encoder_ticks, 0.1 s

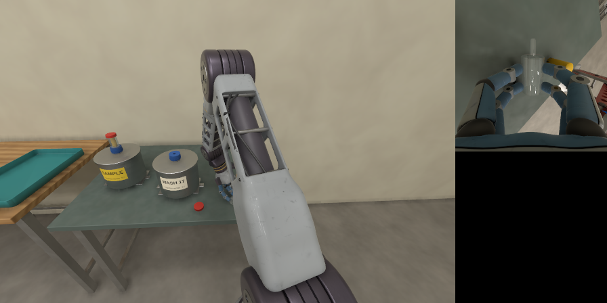R joints 25 46 106 -24 50 163, 693 -266 27, -41 -15 -90, -89 -16 44, 29, tips 18 -20 146, 18 25 146, -18 25 146, -18 -22 146. Torso joints 358. Base. Head -42 31. Camera 297 130 613, 64 -57 -52, -67 -75 0
2328,2571,3250,1776,2618,3907,29,18,-20,146,18,25,146,-18,25,146,-18,-22,146,358,0,0,2048,1572,2402

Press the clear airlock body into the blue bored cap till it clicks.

2328,2571,3250,1775,2618,3907,14,18,4,135,18,-9,131,-18,-10,130,-18,12,129,358,0,0,2048,1574,2402
